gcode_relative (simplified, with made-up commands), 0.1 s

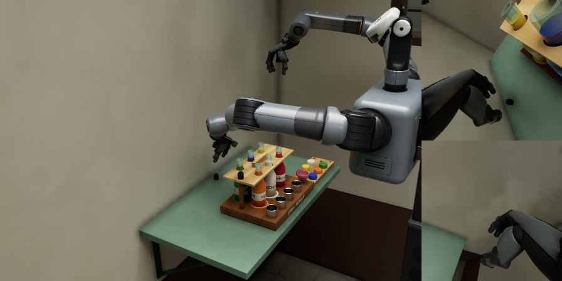R 629 -345 404, 0 0 -100, 97 -23 0, 50, tips 16 13 124, 27 80 125, 6 80 124, -13 40 66. L 697 16 133, 35 5 -93, -16 99 0, 38, tips 17 -20 123, 26 -74 124, 6 -74 124, -13 -40 67. Base. Camera -300 1356 960, 56 -72 -41, -81 -59 -5

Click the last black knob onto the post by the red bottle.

T1 G91 G1 X0.0 Y0.0 Z0.0 A0.0 B0.0 C0.0 S50.2
T2 G91 G1 X8.4 Y-6.9 Z-15.2 A0.3 B-0.3 C0.1 S38.4
